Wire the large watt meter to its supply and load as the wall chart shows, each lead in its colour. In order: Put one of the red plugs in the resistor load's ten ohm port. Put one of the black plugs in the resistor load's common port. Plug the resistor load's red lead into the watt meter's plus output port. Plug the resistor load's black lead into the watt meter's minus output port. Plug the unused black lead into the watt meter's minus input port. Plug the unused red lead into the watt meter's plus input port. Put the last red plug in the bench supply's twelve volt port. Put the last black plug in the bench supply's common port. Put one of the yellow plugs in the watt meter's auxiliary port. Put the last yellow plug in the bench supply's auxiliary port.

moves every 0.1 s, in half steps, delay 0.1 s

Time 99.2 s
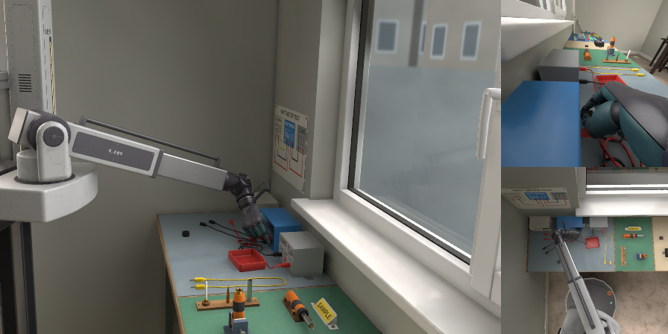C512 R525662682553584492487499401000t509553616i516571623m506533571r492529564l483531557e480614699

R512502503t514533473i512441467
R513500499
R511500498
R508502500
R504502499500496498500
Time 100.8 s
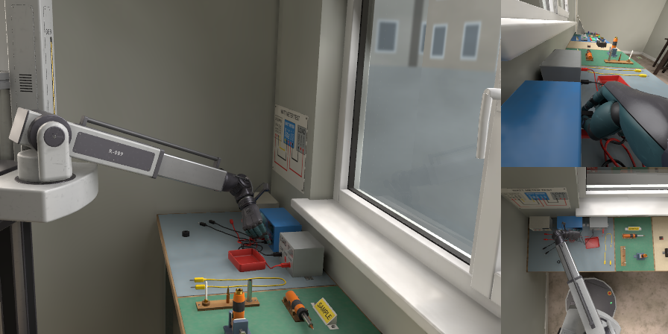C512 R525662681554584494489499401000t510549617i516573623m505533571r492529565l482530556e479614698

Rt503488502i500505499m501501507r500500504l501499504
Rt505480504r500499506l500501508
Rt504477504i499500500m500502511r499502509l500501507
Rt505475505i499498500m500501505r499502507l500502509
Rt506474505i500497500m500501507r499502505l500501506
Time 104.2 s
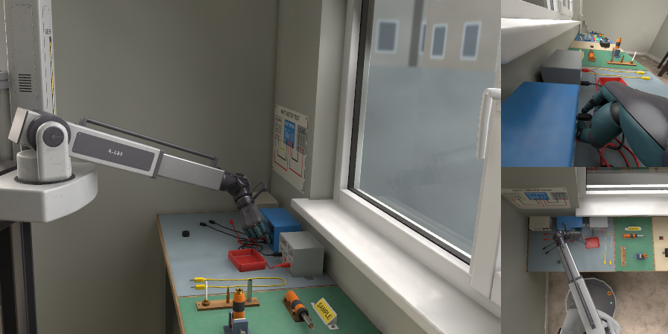C512 R524661680554584500500500400006t516532616i515569623m506536587r492532578l482532570e474612692

R483504486498464500500t501484503
R478502487500474500500t497488502
R482502490500486500500t494492501
R491502496t493494501
Rt493496501
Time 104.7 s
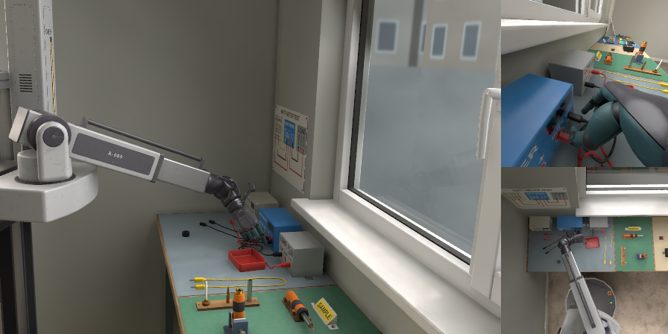C512 R520661677553584512523500403015t522522618i515568623m506536587r492532578l482532570e465612684

R500502500500498500500t493497501
Rt493498501
Rt493499501
R500504500t495500501
Rt498501500
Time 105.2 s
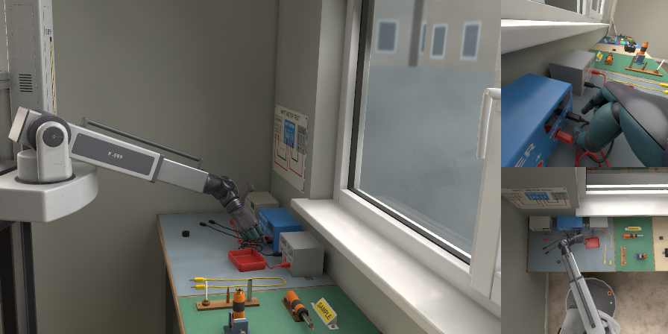C512 R519661677553584513524500403014t515524619i515568623m506536587r492532578l482532570e464612683

Rt499502500
Rt501503501
Rt502502503
R497494497t502498502i500498500
R489480495t501500502i500501500
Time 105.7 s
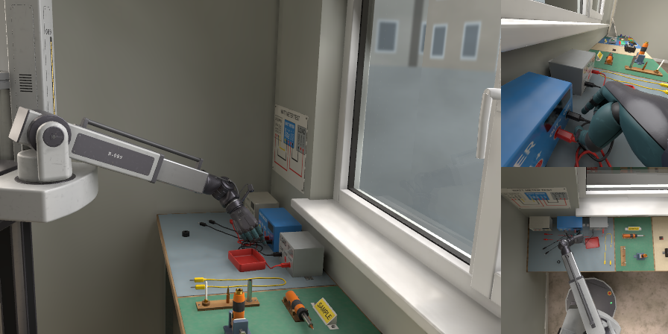C512 R519662677553584513524500403011t514526621i515568623m506536587r492532578l482532570e464612683

R476466498500494500500
R463456510500480500500
R458456523500466502500
R460470540500450502500
R463486553500438502500
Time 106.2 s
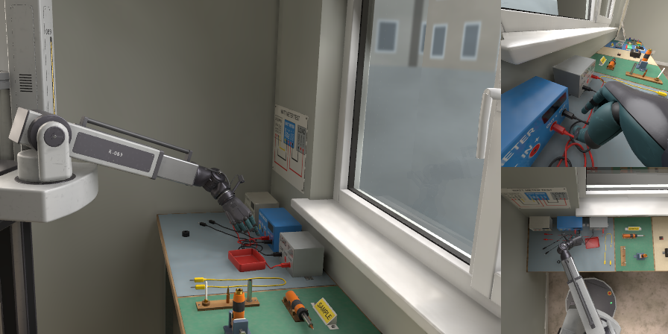C512 R510652681549584522542500409011t515526622i515569623m506536587r492532578l482532570e451602679

R466494556500436502500
R470496559500434502500
R469496561500434502500
R472496559500434502500
R474498556500438502500
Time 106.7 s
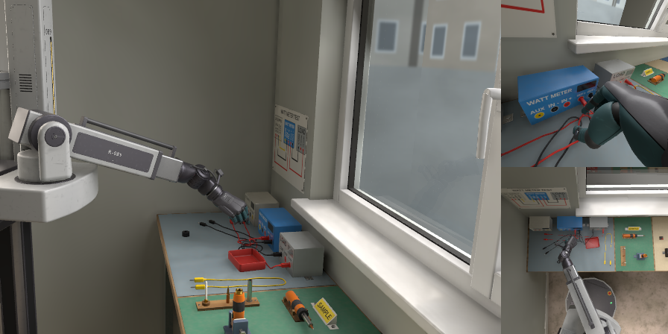C512 R500650699526586545587500450011t515526622i515569623m506536587r492532578l482532570e443600672

R475498552500442500500
R478498548502448500500
R482496543501454502500
R484496539500456500500
R484498539500456500500
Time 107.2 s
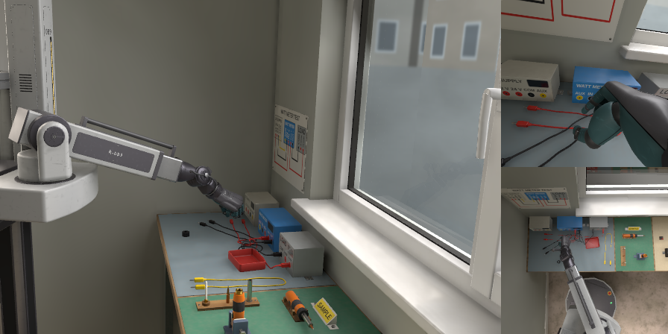C512 R493649712504586551600500493011t515526622i515569623m506536587r492532578l482532570e444599670

R482500541500456502500
R481498547500452502500
R477498552500448502500
R477500554502446500500
R477506552502448500500
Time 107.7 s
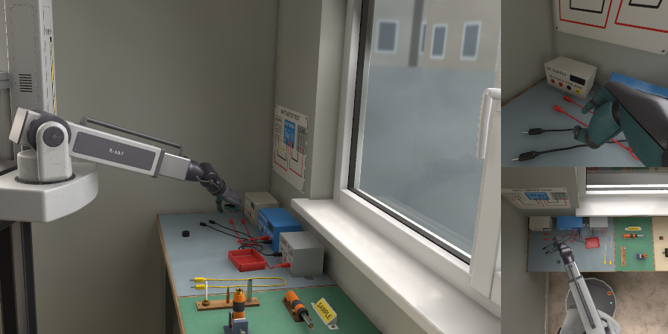C512 R486649724482587546593500537011t515526622i515569623m506536587r492532578l482532570e451599674

R479514546500456502500
R481524539500466502500
R485530529501476502500
R490530518502486500500
R494522507
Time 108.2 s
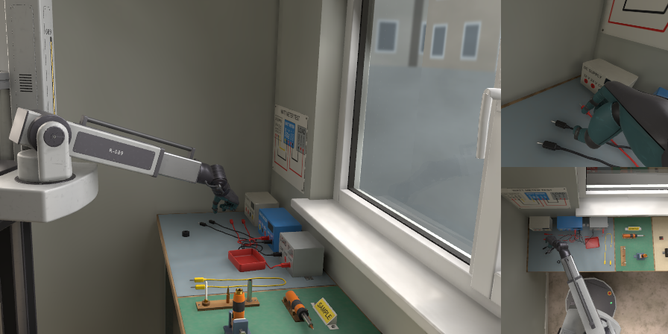C512 R479654736467587536574500568011t515526622i515569623m506536587r492532578l482532570e459604682

R498512501
hold
hold
hold
hold
R494508507
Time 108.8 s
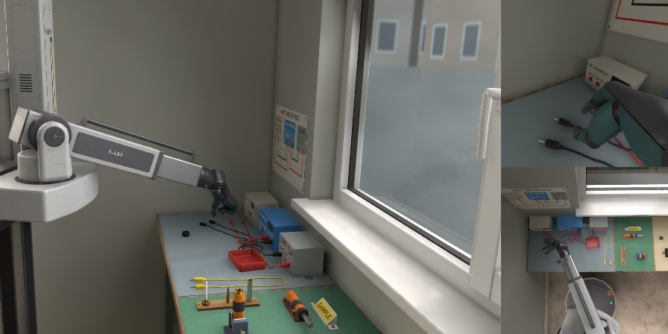C512 R478657737466587536572499569011t515526622i515569623m506536587r492532578l482532570e459606683

R486516517500500502500
R480522524
R478526525
R483528519
R492528508
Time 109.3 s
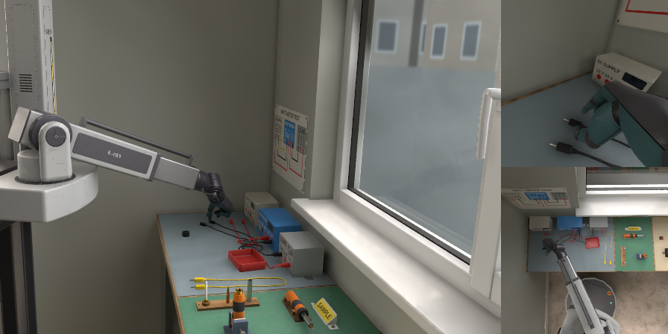C512 R473663743465587536572500569011t515526622i515569623m506536587r492532578l482532570e456610688

R498522501
R500516500
hold
R500504498
Rt500504500i501495500
Rt500505500i501493499
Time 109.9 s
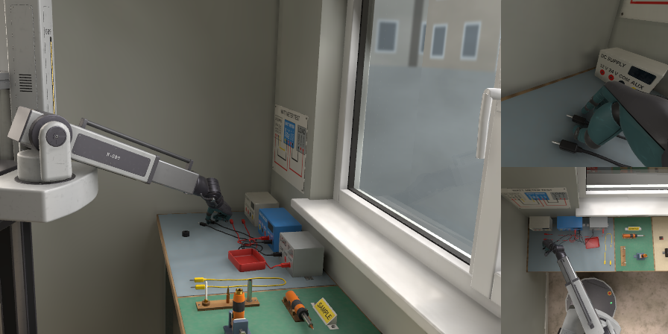C512 R473667744465587536572500569011t515526622i515569623m506536587r492532578l482532570e455615689

Rt500505500
Rt500506499
Rt500507499i500501500
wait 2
Rt499506499i499502500
Rt499506499
Rt499506500i499506501
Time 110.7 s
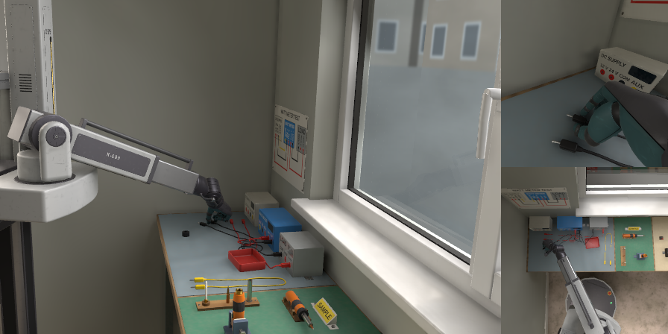C512 R473667744465587536572501569005t516531623i515564622m506536587r492532578l482532570e455615689

Rt499506500i500506501
Rt499506499
Rt499508499i500502500
hold
hold
Rt498507499
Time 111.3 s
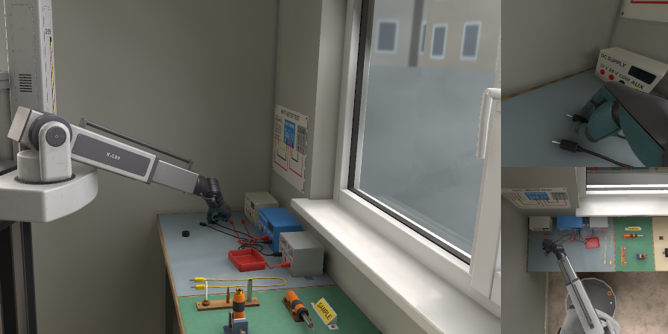C512 R473667744465587536572501569004t517535623i515571623m506536587r492532578l482532570e455615689

Rt498507499
Rt498508499
Rt498508498
Rt499508497i501492499
Rt499511495i501487498m500499497r500499496l501500498
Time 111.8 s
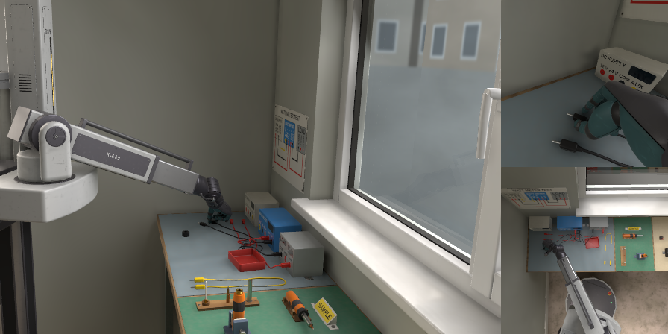C512 R473667744465587536572501569001t517537624i515570623m506536587r492532578l482532570e455615689

Rt500514493i502484497m500498496l501499496
Rm500498496r500499496l502499496
Rt499512495i501490498m500498496r500499496l502499496
Rm500498496r500499496l502500496
Rt499507497i501494499m500498496r500499496l501499496
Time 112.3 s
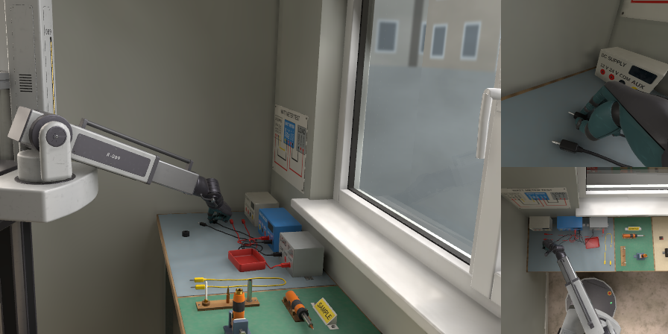C512 R473667744465587536572500569000t518541621i516563622m506534583r492530574l483531565e455615689

Rt499508497i501493499m501499496r500499496l501499496
Rt498505498i500497499m501499496r500499496l500500497
Ri500498500m501499496r500499496
Rt498506498i500496499m500499496l500501500
Rt499507498i501494499m500499496r500500497
R502492499500506500500t499511496i502489498m500499496r500500497l501500500
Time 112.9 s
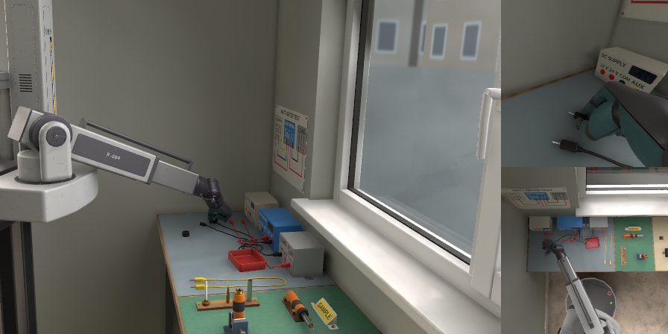C512 R473667744465587536572500569000t517541621i515564622m507533578r492529568l483531560e455615689

R501476496500514500500t499514494i502485497m500499496r500500497l501500499
R501464494500522500500t499510496i501491498m500499496r500500496l500500498
R502464490500532500500t500508497i500495499m500500496
R504468484500538500500
R507474481500540500500i501494499l501500501
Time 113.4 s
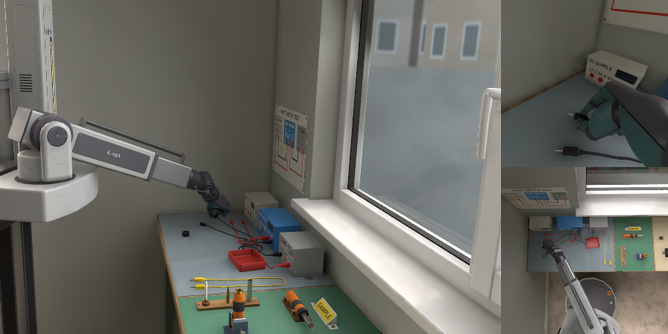C512 R473660742473587542585501553000t516541622i516563622m507533572r492529565l483531557e449610688

R510476476500540500500t501511496i501492499m500500498l501500501
R514478468500540498500t502512495i502490498l501500500
R516480459500540498500t502514494i502488497r499500498
R523482448500542500500t502516493i502486497
R530482433500544500500t502517492i502484496
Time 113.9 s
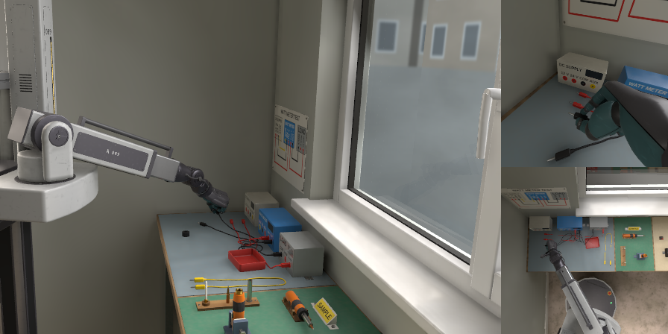C512 R477654734491587549598500518000t516541622i516563622m507533571r492529564l483531557e439604685

R535482420500548500500
R540482409500550500500
R543484405498550500500i502485496
R545486404498550500500
R545486404498548500500
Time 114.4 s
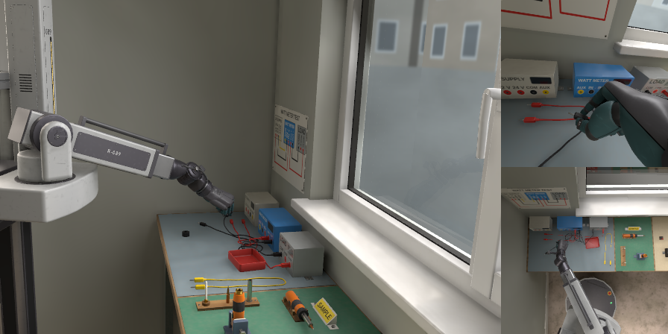C512 R487649711513587548596500474000t517541622i516563622m507533570r492529564l483531556e436599676

R546488402498548500500
R545490404500548500500
R545492404500546502500
R545494404498546501500
R543494403498546501500
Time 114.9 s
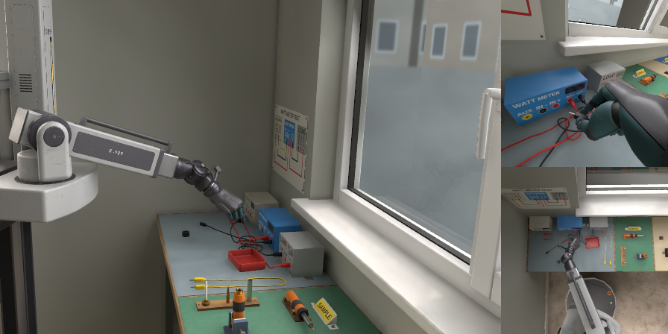C512 R500646685532587538576501435000t517542621i516563622m507533570r492529564l483531556e441596668

R545494404498546500500
R545496408498546500500
R541496413498542501500
R537498422500538502500
R533498432500534502500
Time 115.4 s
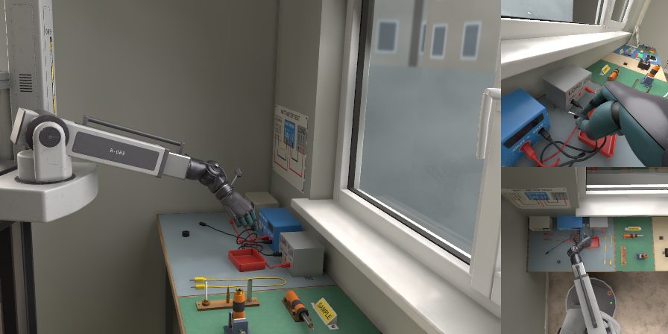C512 R512644660544587522545500411000t517542621i516563622m507533570r492529564l483531556e453595661

R528498443498528501500
R523498454498522501500
R516500467500516500500t502513495i502487497
Rt501508497i501493498
R501500494t501506498i501495499
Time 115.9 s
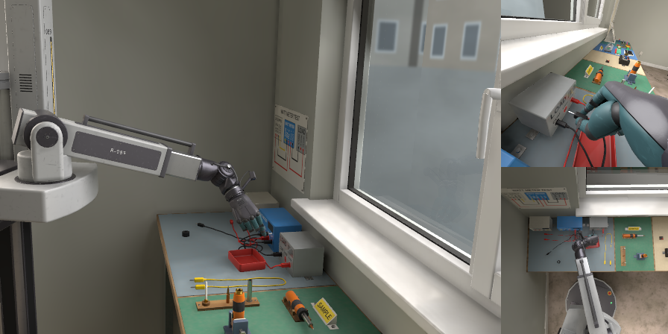C512 R518644648547587513525500403000t517541622i516563622m507533570r492529564l483531556e462594657

Rl500500501
Rt500506498m500500501
Ri501493499l501500502 B499503500
B495511500
B490522500
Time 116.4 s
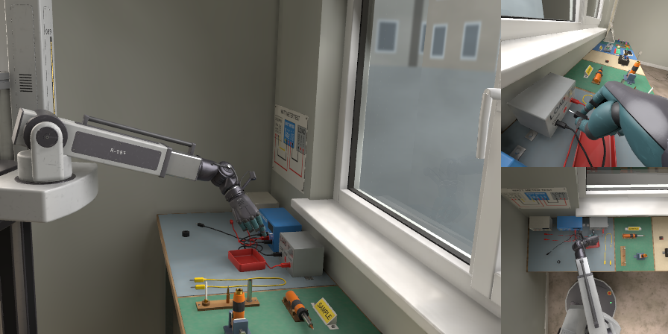C512 R517644649547587513525500403000t518541622i516564622m507533571r492529564l483531557e462594659

R499500504 B486531500
Rt500508497i501493498r500501499 B483536500
B482537500
B484535500
B487529500
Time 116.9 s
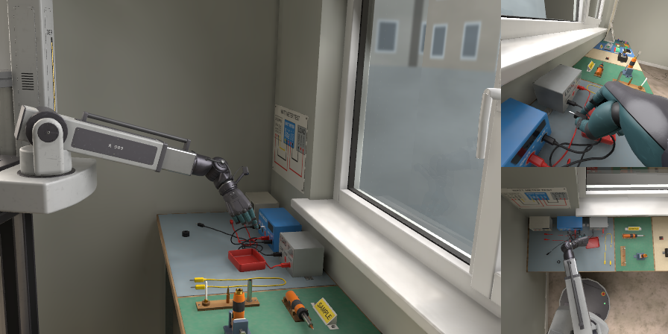C512 R511644668547587512525500403000t518541622i516564622m507533571r492529565l483531557e457595675

B491519500
hold
B500501500
B500501500
B499502500
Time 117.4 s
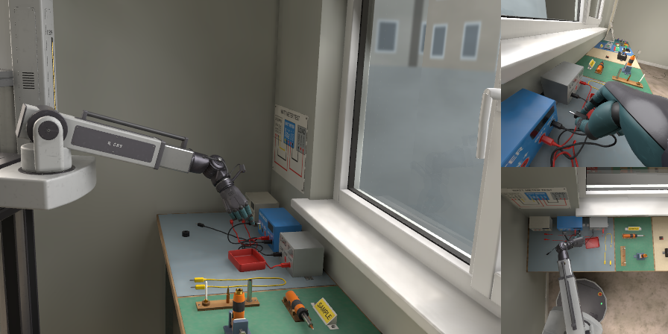C512 R509644674547587512525500403000t518541622i516564622m507533571r492529565l483531557e454594684

B498503500
B498504500
B498505500
B498505500
B498505500
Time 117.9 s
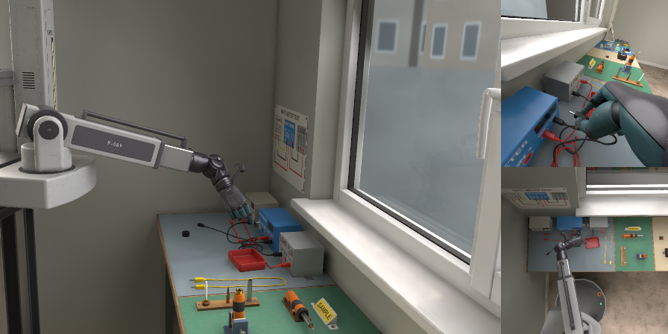C512 R508644677547587512525500403000t518541622i516564622m507533571r492529565l483531557e453595686

B497506500
B496507500
B496508500
B497508500
B496509500
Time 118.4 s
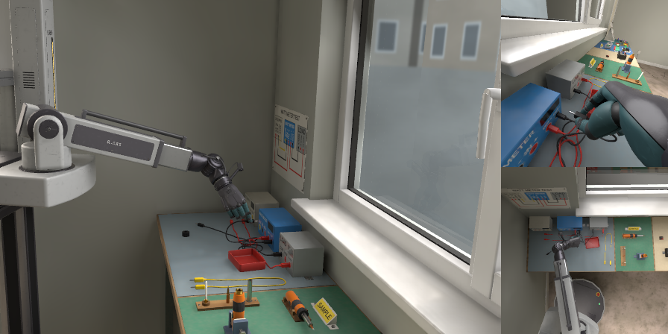C512 R507644681547587512525500403000t518541622i516564622m507533571r492529565l483531557e452595690

B496509500
B496509500
B496509500
B495510500
B495510500
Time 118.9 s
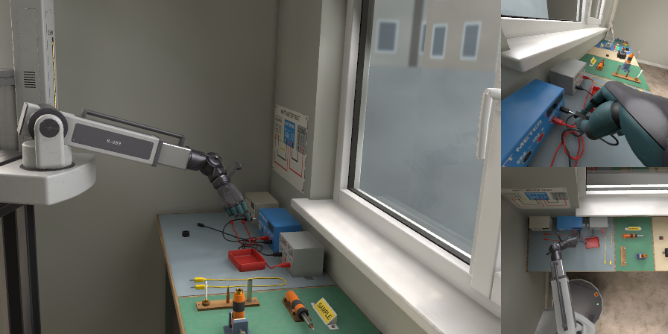C512 R505644686547587512525500403000t518541622i516564622m507533571r492529565l483531557e450595695

B496510500
B496509500
B496509500
B496509500
B496509500
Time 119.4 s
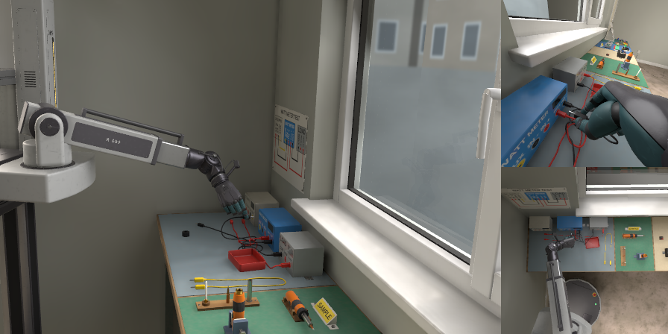C512 R503644692547587512525500403000t518541622i516564622m507533571r492529565l483531557e448595700

B496509500
B496508500
B496507500
B497507500
B497507500
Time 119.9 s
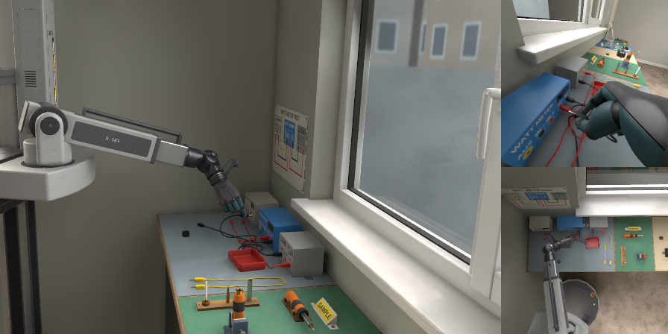C512 R501644696547587512525500403000t518541622i516564622m507533571r492529565l483531557e446595705

B497506501
B498505500
B498504500
B498503500
B499503500
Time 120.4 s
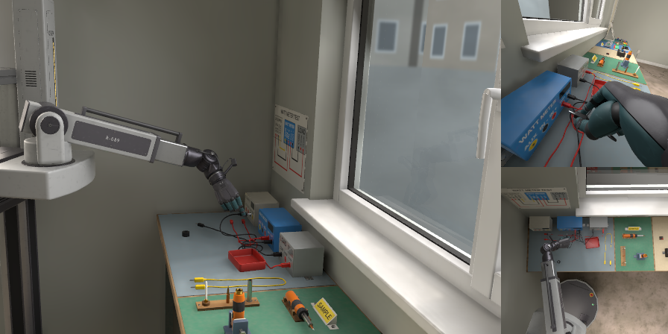C512 R500644700547587512525500403000t518541622i516564622m507533571r492529565l483531557e445595709

hold
hold
hold
hold
hold
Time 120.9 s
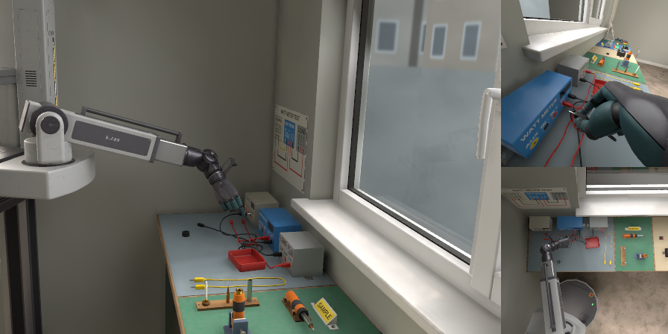C512 R500644700547587512525500403000t518541622i516564622m507533571r492529565l483531557e445595709

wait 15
R499514506
R497532514
R498544518
R501550521
R516550518
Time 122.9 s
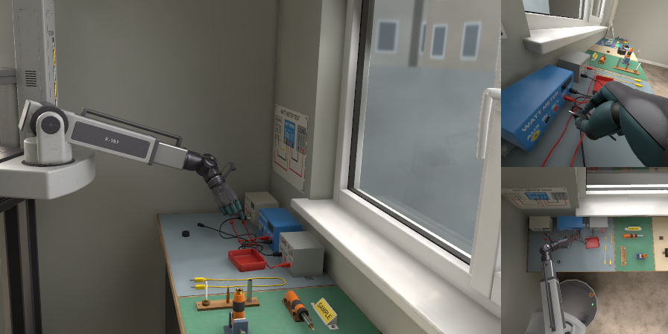C512 R500650703547587512525500403000t518541622i516564622m507533571r492529565l483531557e445600712

R530542511
R533530508500500502500
R530522505t500507498
R524514504
R518508502
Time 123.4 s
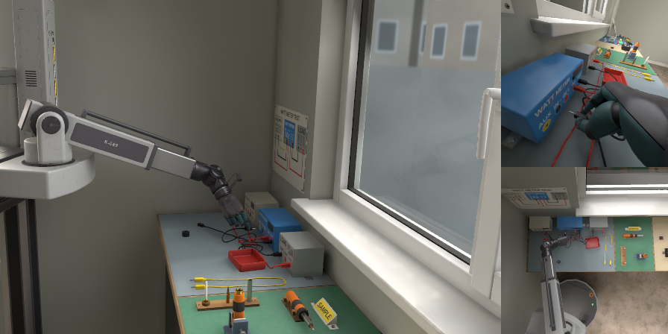C512 R507661707547588512525500403000t517541622i516564622m507533571r492529565l483531557e453610716

Rt500508497
R502500499
hold
hold
hold
R507500497500496500500
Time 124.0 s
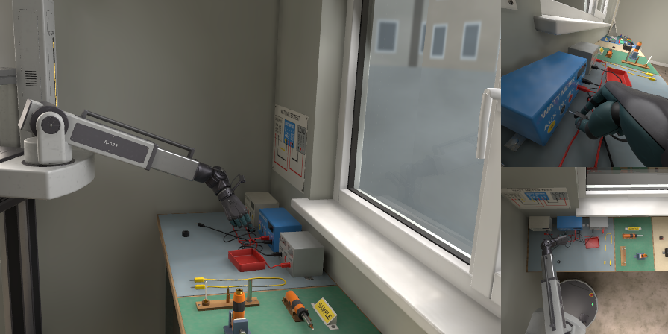C512 R508661707547588512525500403000t517541622i516564622m507533571r492529565l483531557e454610717

R511502498500492498500
R513502499500490498500
R511500498500490500500
R511500498
R511500498
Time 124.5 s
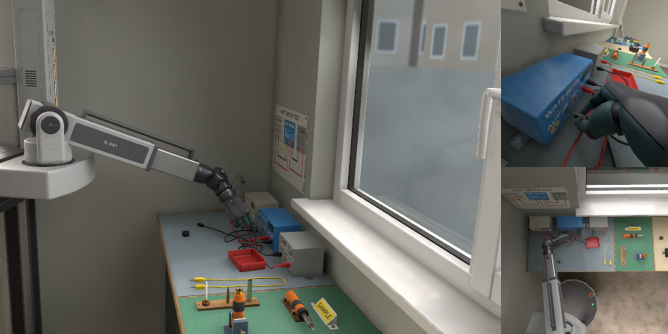C512 R511662707546587515532499405000t517541622i516564622m507533571r492529565l483531557e455610715

R508500500
R506500499
R504500499
hold
R502500499
